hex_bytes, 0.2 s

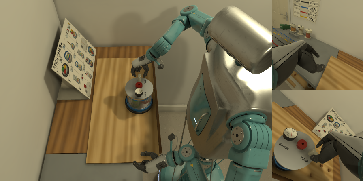R 9 995 881, 0 100 0, -100 0 9, 20, tips 15 23 125, 16 71 126, 6 44 74. L 5 1029 431, -63 57 52, 64 0 77, 20, tips 15 -23 124, 15 -71 125, 7 -43 74. Base. Camera 1180, -1 79 62, 100 1 0

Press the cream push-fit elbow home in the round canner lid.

8088A47027A98AF8B8CA5800800800800800800800800800800800800800800800CB8800800800800800800800800800800800800
